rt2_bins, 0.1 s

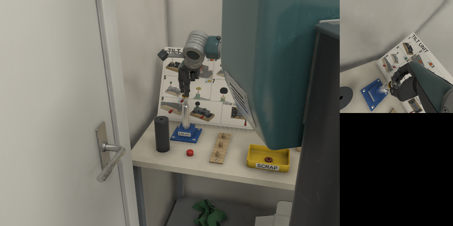R 671 70 183, 3 0 -100, 100 0 3, 16, tips 15 28 125, 24 59 125, 7 59 126, -10 43 58, -22 41 53. Base. Camera -420 279 666, 88 -12 -46, -16 -99 -4

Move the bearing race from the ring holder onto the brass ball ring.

0 128 128 128 128 128 128 252 127 126 129 129 129 129 128 128 128 128 128 128 128 128 128 128 128 128
